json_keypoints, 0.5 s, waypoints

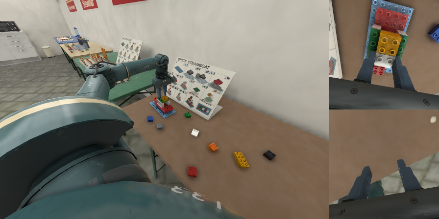R 320 -366 883, 0 0 -100, -30 -95 0, 48. L 477 512 879, 1 0 -100, -99 13 -1, 31. Base. Head 47 40. Camera 85 61 1258, 52 57 -64, 74 -68 0
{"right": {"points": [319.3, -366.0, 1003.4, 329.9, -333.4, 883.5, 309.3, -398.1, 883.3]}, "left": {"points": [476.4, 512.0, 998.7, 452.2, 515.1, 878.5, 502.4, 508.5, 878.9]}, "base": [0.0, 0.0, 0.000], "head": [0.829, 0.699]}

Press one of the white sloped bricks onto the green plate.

{"right": {"points": [320.5, -364.7, 1003.5, 330.9, -332.2, 883.5, 310.3, -396.9, 883.4]}, "left": {"points": [477.1, 512.9, 996.7, 444.8, 516.2, 876.6, 509.8, 507.7, 876.8]}, "base": [0.0, -0.1, 0.000]}
